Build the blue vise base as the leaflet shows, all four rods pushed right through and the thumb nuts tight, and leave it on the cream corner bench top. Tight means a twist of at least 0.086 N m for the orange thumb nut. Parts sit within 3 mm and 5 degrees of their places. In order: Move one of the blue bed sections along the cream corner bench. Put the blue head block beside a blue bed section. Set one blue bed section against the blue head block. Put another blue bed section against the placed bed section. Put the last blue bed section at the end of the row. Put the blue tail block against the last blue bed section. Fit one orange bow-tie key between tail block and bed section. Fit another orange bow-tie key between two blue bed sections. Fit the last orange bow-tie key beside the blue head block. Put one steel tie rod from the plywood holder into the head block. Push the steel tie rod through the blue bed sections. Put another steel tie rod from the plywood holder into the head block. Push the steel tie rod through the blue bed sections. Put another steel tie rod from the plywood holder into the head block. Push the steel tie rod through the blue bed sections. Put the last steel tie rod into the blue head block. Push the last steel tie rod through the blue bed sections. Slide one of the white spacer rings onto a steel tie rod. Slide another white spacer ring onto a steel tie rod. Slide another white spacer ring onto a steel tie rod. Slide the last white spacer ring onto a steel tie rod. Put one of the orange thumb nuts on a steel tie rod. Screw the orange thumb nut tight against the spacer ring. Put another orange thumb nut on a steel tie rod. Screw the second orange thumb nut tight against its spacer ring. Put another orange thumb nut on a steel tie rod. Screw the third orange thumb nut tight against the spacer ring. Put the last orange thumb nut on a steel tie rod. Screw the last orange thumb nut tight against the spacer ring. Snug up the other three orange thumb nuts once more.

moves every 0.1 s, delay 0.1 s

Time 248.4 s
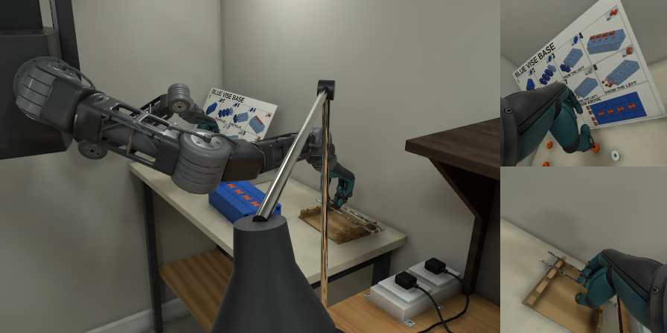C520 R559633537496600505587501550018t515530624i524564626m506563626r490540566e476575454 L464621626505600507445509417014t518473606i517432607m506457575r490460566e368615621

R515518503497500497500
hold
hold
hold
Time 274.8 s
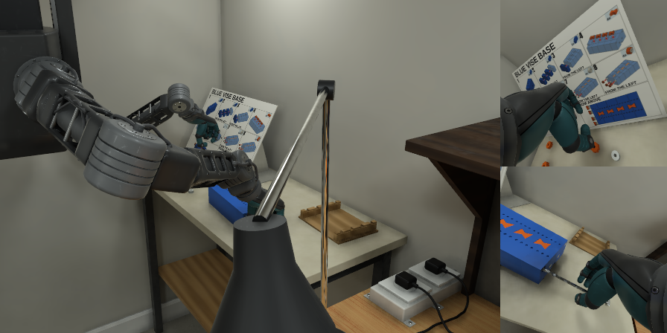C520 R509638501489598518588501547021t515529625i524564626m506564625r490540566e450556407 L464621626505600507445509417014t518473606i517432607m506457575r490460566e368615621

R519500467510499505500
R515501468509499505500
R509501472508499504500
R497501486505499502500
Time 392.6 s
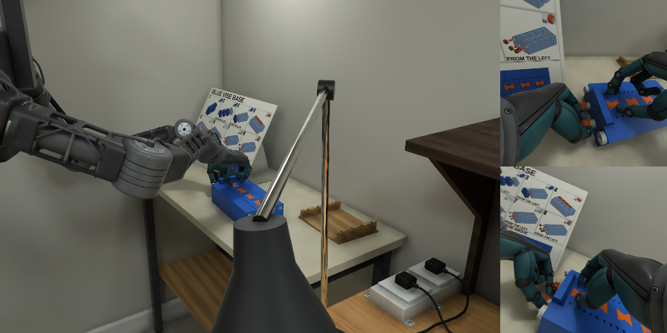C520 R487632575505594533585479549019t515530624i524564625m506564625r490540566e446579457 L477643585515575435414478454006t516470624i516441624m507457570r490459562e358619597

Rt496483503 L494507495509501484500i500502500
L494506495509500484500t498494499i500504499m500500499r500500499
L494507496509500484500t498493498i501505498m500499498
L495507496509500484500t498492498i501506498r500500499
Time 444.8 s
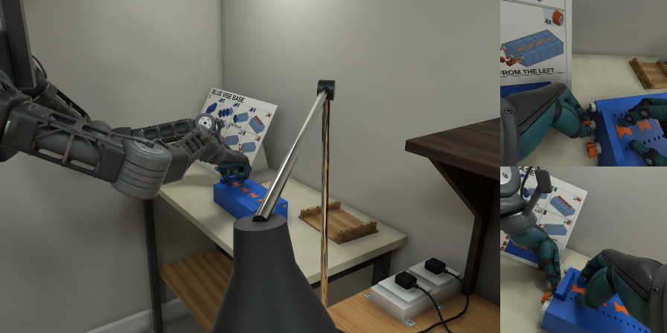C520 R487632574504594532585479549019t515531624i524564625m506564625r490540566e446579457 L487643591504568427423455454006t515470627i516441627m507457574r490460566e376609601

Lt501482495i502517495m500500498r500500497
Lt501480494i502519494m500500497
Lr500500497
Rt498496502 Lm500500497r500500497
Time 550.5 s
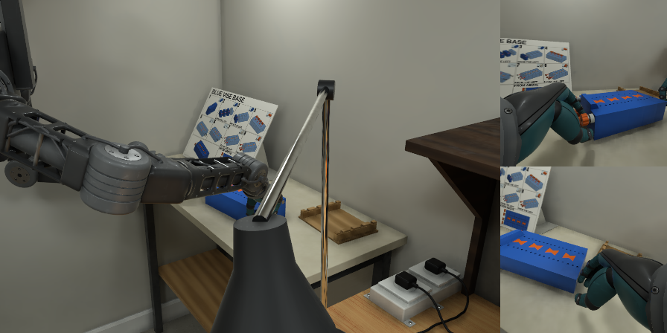C520 R504638525475592530577500563021t515529624i524564625m506564625r490540566e444572425 L462637576562572468428534439016t515474625i515431626m506456574r490460566e325626584

L515504513
L511519509
L499521500
L489512491e488500496
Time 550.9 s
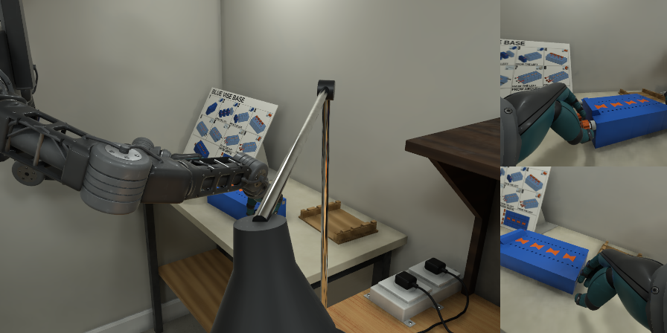C520 R504638525475592530577500563021t515529624i524564625m506564625r490540566e444572425 L466639579561572468428534439016t515475625i515432626m506456574r490460566e328626586

L486495488e487499499
L490481491e493499501
L500479500
L510488509
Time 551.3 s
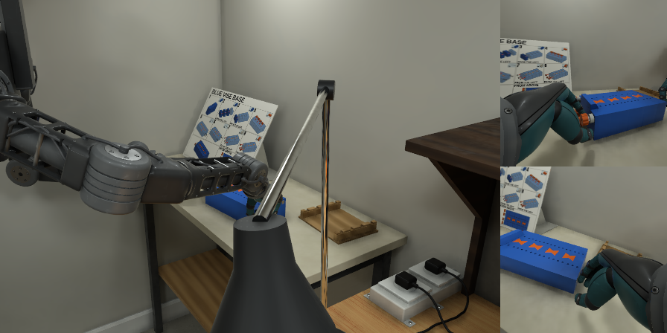C520 R504638525475592530577500563021t515529624i524564625m506564625r490540566e444572425 L462636575562572468428534439016t515474625i515432626m506456574r490460566e326625586

L514505512
L511519509
L500521500
L490512491
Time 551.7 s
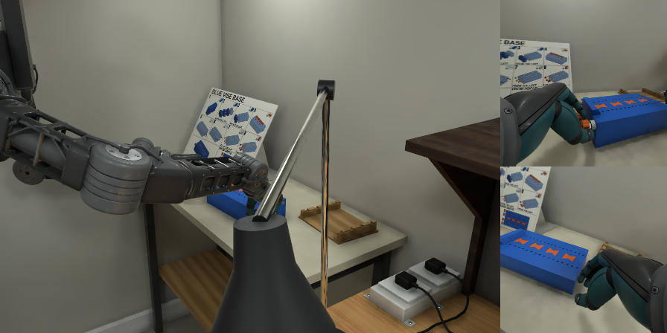C520 R504638525475592530577500563021t515529624i524564625m506564625r490540566e444572425 L466639579561572468428534439016t515475625i515432626m506456574r490460566e328625588

L486495488
L489481491
L500479500
L511488509
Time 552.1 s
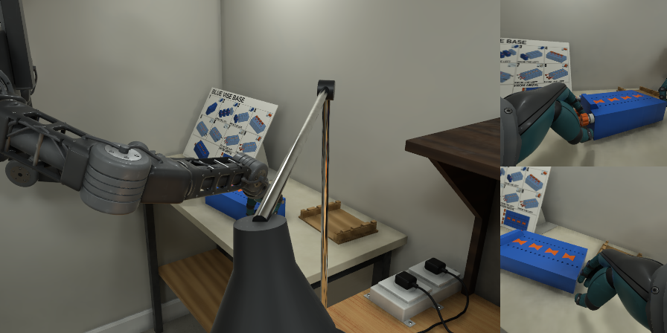C520 R504638525475592530577500563021t515529624i524564625m506564625r490540566e444572425 L462637575562572468428534439016t515474625i515431626m506456574r490460566e325626585

L515504513
L511519510
L499521500
L489512490e488501492
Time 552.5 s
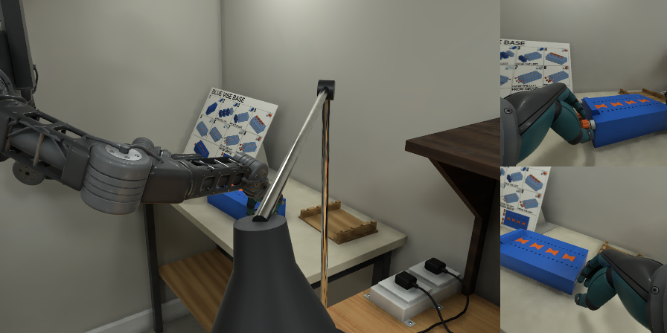C520 R504638526475592530577500563021t515529624i524564625m506564625r490540566e444572425 L466638579561572468428534439016t515475625i515432626m506456574r490460566e329625588

L485495487
L489481491
L501479500
L511488509
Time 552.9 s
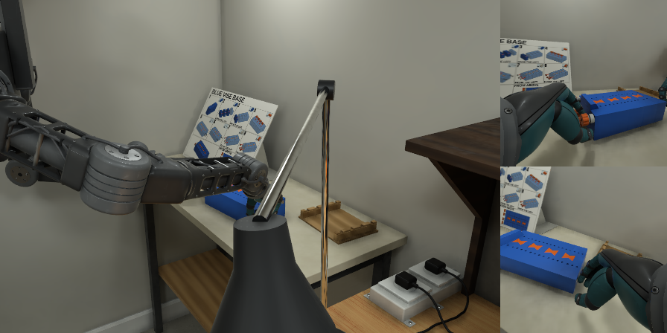C520 R504638525475592530577500563021t515529624i524564625m506564625r490540566e444572425 L461637575562572468428534439016t515474625i515431626m506456574r490460566e325626585

L514505513
L510519510
L500521500
L490512490
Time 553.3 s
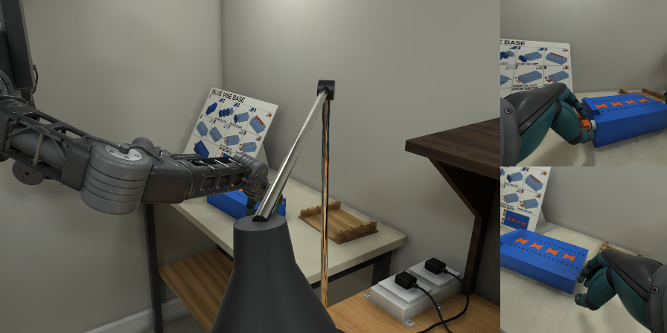C520 R504638525475592530577500563021t515529624i524564625m506564625r490540566e444572425 L466638579561572468428534439016t516475625i515432626m506456574r490460566e329625588

L486496487
L489481491
L501478501
L511487509
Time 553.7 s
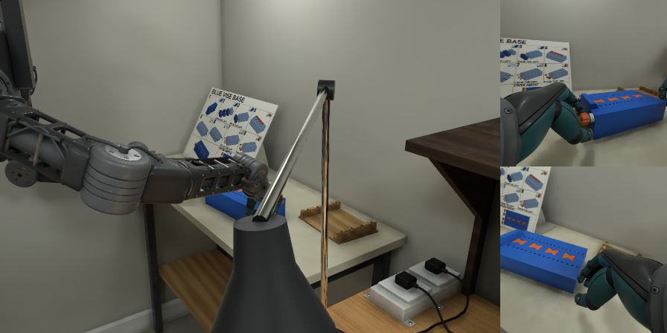C520 R504638525475592530577500563021t515529624i524564625m506564625r490540566e444572425 L462637576561572468428534439016t515474625i515431626m506456574r490460566e325626584

L514505512e513499512
L510520509
L499521500
L490511491
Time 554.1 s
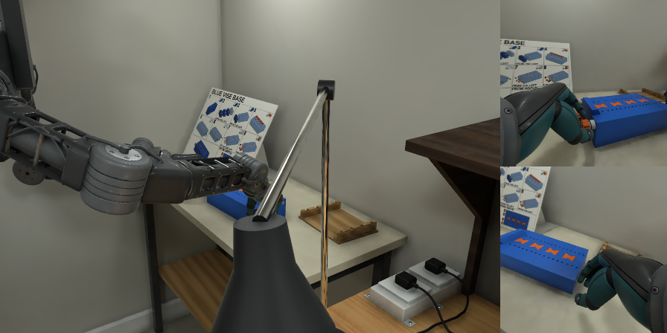C520 R504638525475592530577500563021t515529624i524564625m506564625r490540566e444572425 L466638579561572468428534439016t515475625i515432626m506456574r490460566e329626588

L486495488
L489482491
L500479500
L511487509
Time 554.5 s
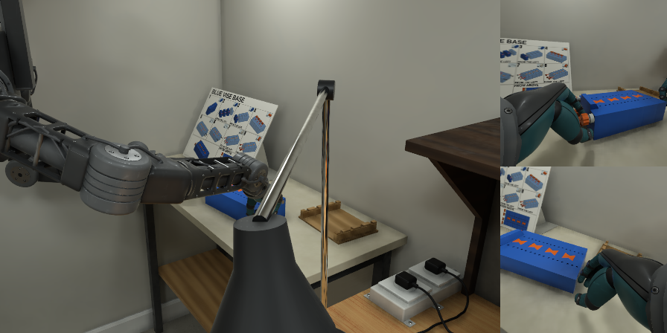C520 R504638525475592530577500563021t515529624i524564625m506564625r490540566e444572425 L462637576561572468428534439016t515474625i515431626m506456574r490460566e325626585

L515504513
L511519510
L499522500
L489513490
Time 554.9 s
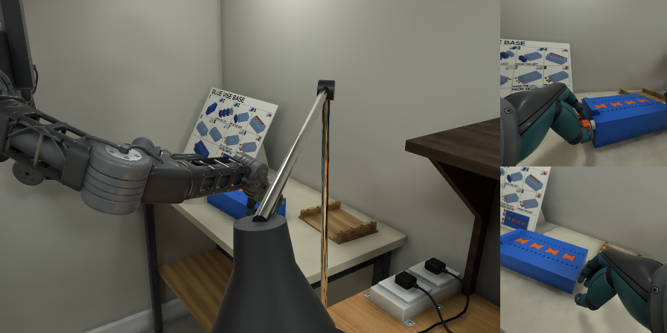C520 R504638525475592530577500563021t515529624i524564625m506564625r490540566e444572425 L466638579561572468428534439017t515476625i515432626m506456574r490460566e329626588

L485496487
L490481491
L501478500e504499507
L511487509e513498513
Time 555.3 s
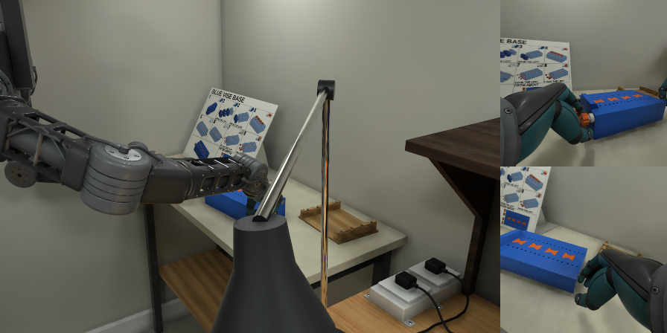C520 R504638525475592530577500563021t515529624i524564625m506564625r490540566e444572425 L461637576561572468428534439016t515474625i515431626m506456574r490460566e325626584

L514504512e513499510
L510519510e507500504
L499522500e497501495
L490512491e488501489
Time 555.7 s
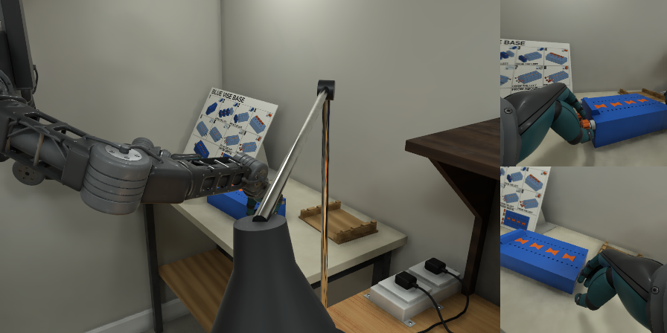C520 R504638525475592530577500563021t515529624i524564625m506564625r490540566e444572425 L466639579561572468428534439016t515475625i515432626m506456574r490460566e328626587

L486496487e487500491
L489482491
L499486499
L507498506
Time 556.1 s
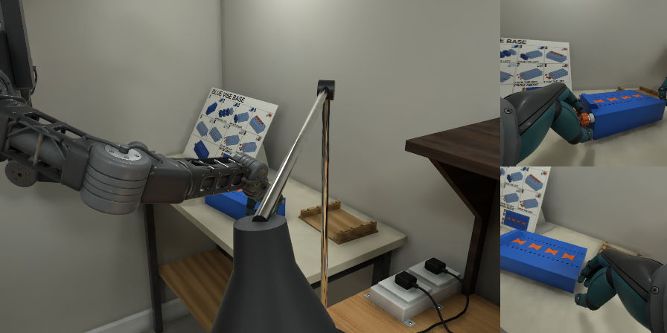C520 R504638525475592530577500563021t515529624i524564625m506564625r490540566e444572425 L461636575562572468428534439016t515474625i515432626m506456574r490460566e325626585

L507503507
L503501503
hold
hold
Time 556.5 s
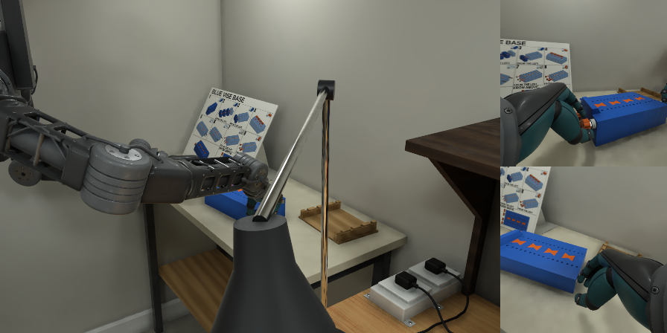C520 R504638525475592530577500563021t515529624i524564625m506564625r490540566e444572425 L463637577561572468428534439016t515475625i515432626m506456574r490460566e327626586

hold
hold
L501493501500499500500
L502488502500497500500t499498499
L506500505
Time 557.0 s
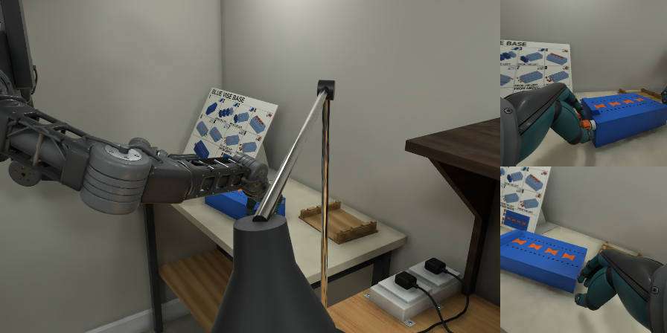C520 R504638525475592530577500563021t515529624i524564625m506564625r490540566e444572425 L464635578562572469429534438017t515476625i515432626m506456574r490460566e327626585

L508517506
L500520500t500497500
L490512491e488500497
L486496487t501500500e487499499
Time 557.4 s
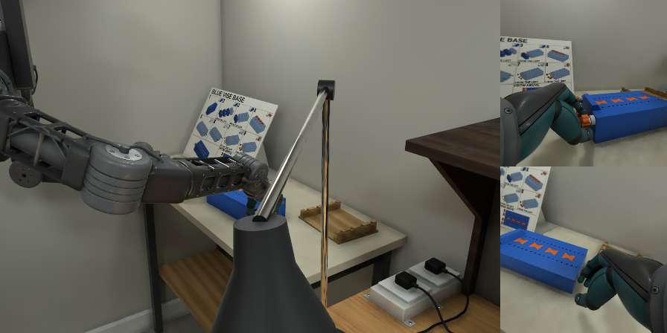C520 R504638526475592530577500563021t515529624i524564625m506564625r490540566e444572425 L465640578562572469430534437014t515473624i515432626m506456574r490460566e328626584

L489482491t500501500e492499501
L500479500
L510488509
L514504513
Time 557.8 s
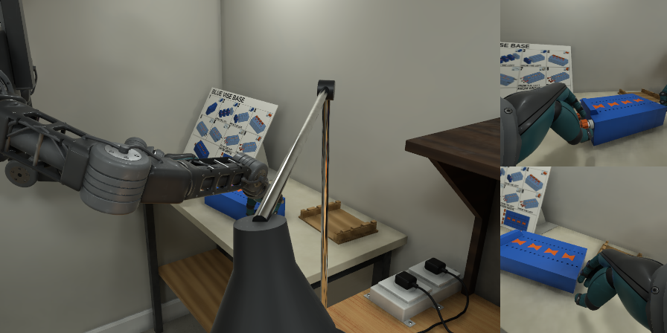C520 R504638525475592530577500563021t515529624i524564625m506564625r490540566e444572425 L463634577562572470430534437015t515474624i515432626m506456574r490460566e327626586

L511519510
L500522500t500499500
L490513490e488500496
L486495487e487499499
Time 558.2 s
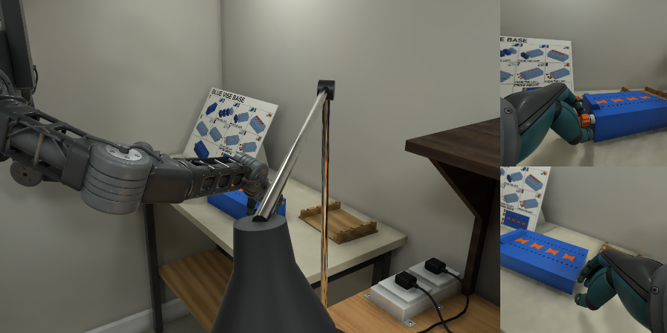C520 R504638525475592530577500563021t515529624i524564625m506564625r490540566e444572425 L465640578562572469430534437015t515474624i515432626m506456574r490460566e328626586

L489481491e493500501
L500479500
L511488509
L515504513
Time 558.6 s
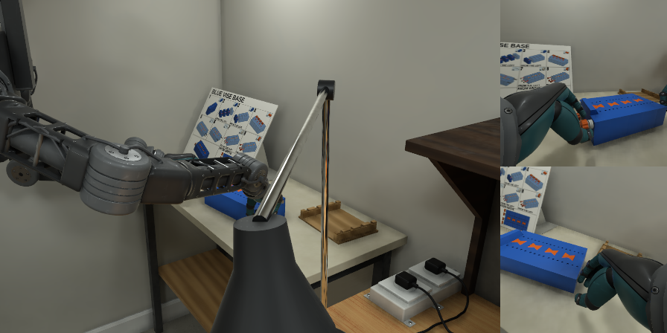C520 R503638525475592530577500563021t515529624i524564625m506564625r490540566e444572425 L462634576562572470430534437015t515474624i515432626m506456574r490460566e325626586

L510519510
L499522500
L490513490t499498500
L486495487t500499500
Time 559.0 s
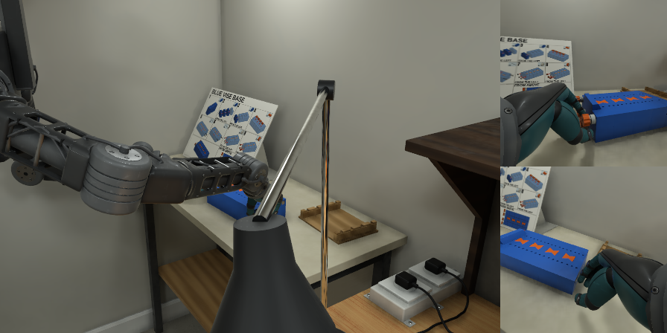C520 R504638525475592530577500563021t515529624i524564625m506564625r490540566e444572425 L464641577562572469430534437016t515474624i515432626m506456574r490460566e326626586

L489481491
L500479500
L511488509
L515505513
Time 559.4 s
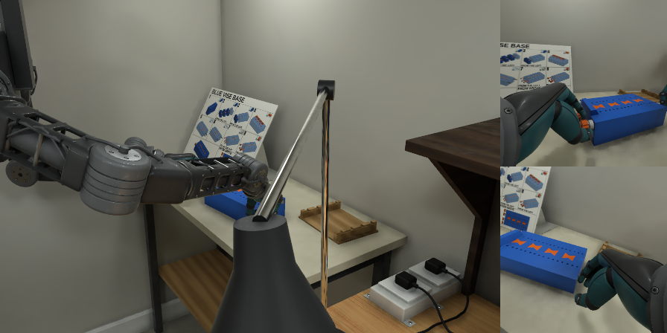C520 R504638525475592530577500563021t515529624i524564625m506564625r490540566e444572425 L463634577562572470430534437015t515474624i515432626m506456574r490460566e327626587

L511519510
L499521500
L489512490t499499500e488500492
L486495487
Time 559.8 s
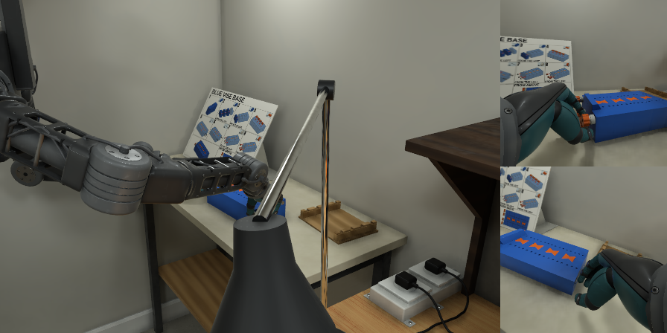C520 R504638525475592530577500563021t515529624i524564625m506564625r490540566e444572425 L465640578562572469430534437015t515474624i515432626m506456574r490460566e328626587

L490481491
L501480500
L510488509
L514504513
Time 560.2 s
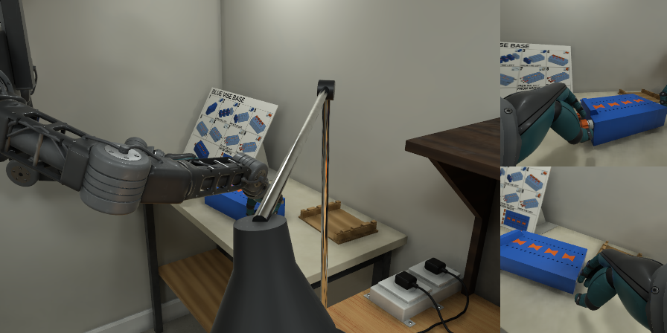C520 R504638525475592530577500563021t515529624i524564625m506564625r490540566e444572425 L462634576562572469430534437015t515474625i515432626m506456574r490460566e325626586

L510518510
L500522500
L490513490
L486496487
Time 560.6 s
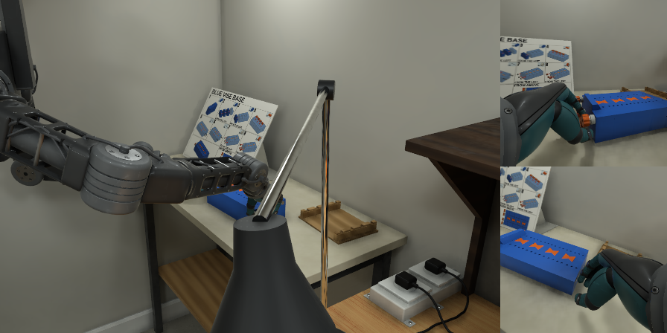C520 R504638525475592530577500563021t515529624i524564625m506564625r490540566e444572425 L464641577562572469430534437016t515474625i515432626m506456574r490460566e326626585

L489481491
L500478500
L511487509
L515505513e513499513
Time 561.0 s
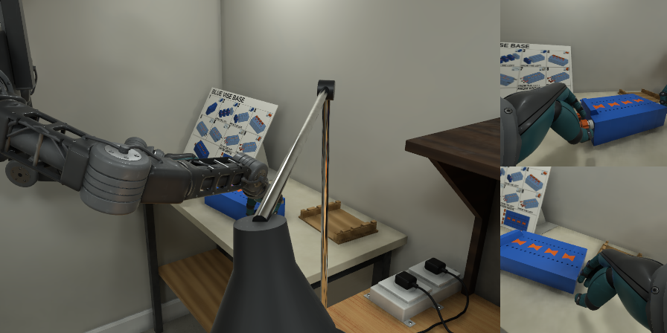C520 R504638525475592530577500563021t515529624i524564625m506564625r490540566e444572425 L462634576562572470430534437015t515474625i515432626m506456574r490460566e325626585

L510519510
L499522500
L490512490
L486496487
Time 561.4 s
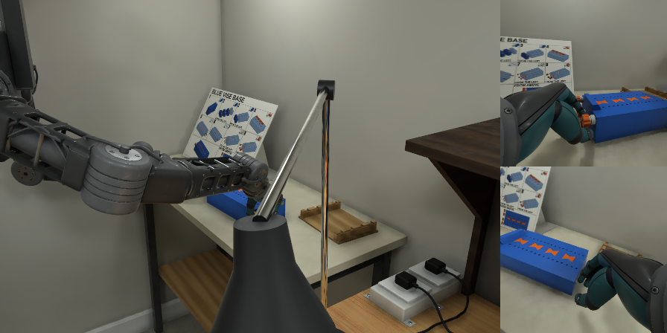C520 R504638526475592530577500563021t515529624i524564625m506564625r490540566e444572425 L465640578562572469430534437016t515474625i515432626m506456574r490460566e328626587

L489481491
L500479501
L511488509
L515505513
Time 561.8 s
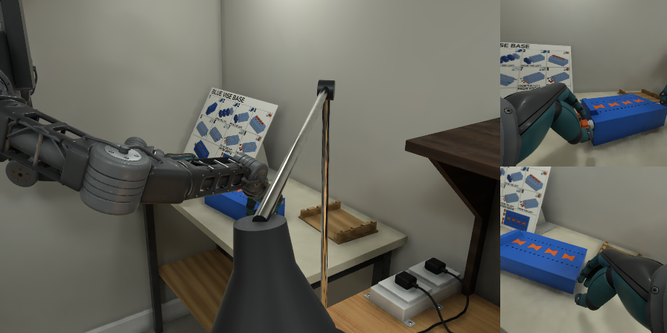C520 R504638525475592530577500563021t515529624i524564625m506564625r490540566e444572425 L463634577562572470430534437015t515474625i515432626m506456574r490460566e327626586

L511519509
L499521500
L489512491
L486495488
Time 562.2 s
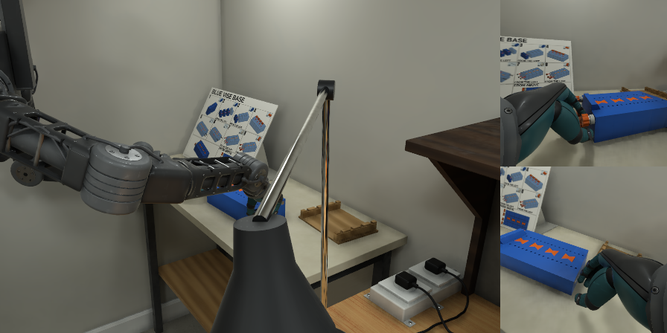C520 R504638525475592530577500563021t515529624i524564625m506564625r490540566e444572425 L465640578562572470430534437015t515474625i515432626m506456574r490460566e328626586

L490481490
L501479500e503499508
L510488509
L514505513
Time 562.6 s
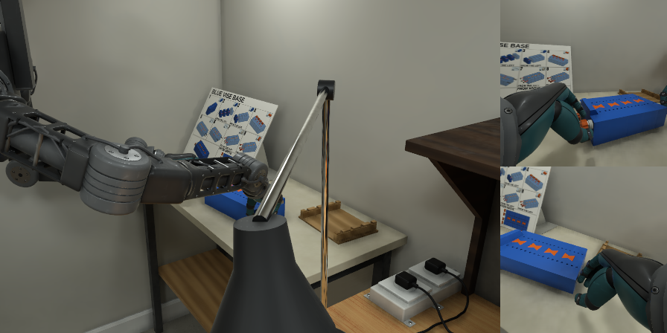C520 R504638525475592530577500563021t515529624i524564625m506564625r490540566e444572425 L462634576562572470430534437015t515474625i515432626m506456574r490460566e325626585

L510519509
L499521500
L490512491
L486496488
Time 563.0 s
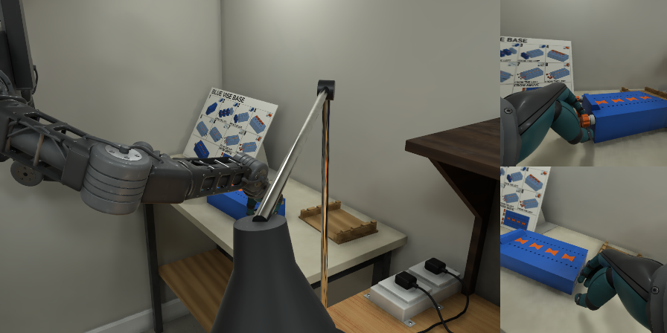C520 R504638525475592530577500563021t515529624i524564625m506564625r490540566e444572425 L465640578562572469430534437016t515474625i515432626m506456574r490460566e328626587

L490481490
L501479500
L511488509
L514505513
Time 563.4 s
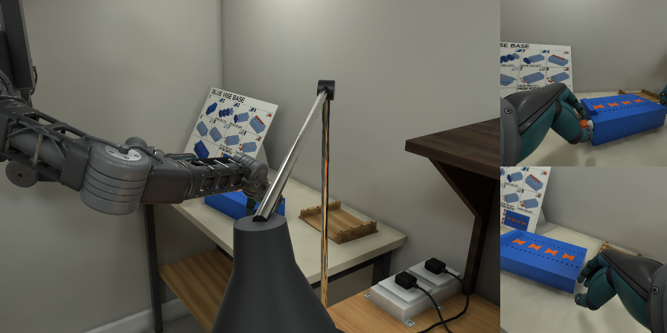C520 R504638525475592530577500563021t515529624i524564625m506564625r490540566e444572425 L462634576562572470430534437015t515474625i515432626m506456574r490460566e325626585

L510519510
L499521500
L490512491
L486496487e487500494
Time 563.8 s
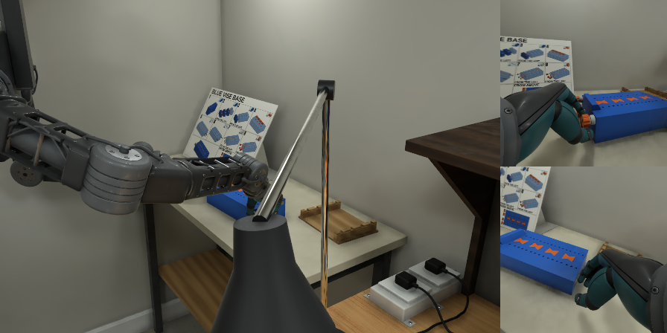C520 R504638525475592530577500563021t515529624i524564625m506564625r490540566e444572425 L465640578562572469430534437016t515475625i515432626m506456574r490460566e328626586

L489483490
L498486498
L505499504
L506503505
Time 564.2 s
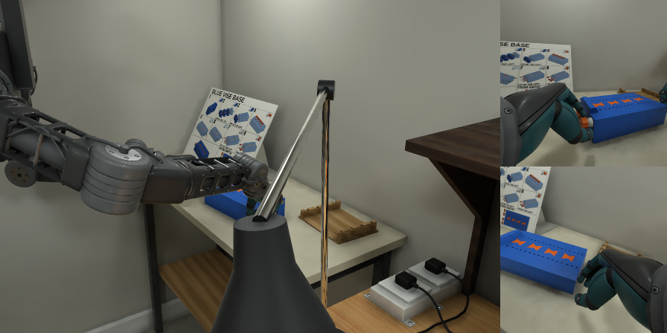C520 R504638525475592530577500563021t515529624i524564625m506564625r490540566e444572425 L462637576562572470430534437015t515474625i515432626m506456574r490460566e326626585

hold
hold
hold
hold
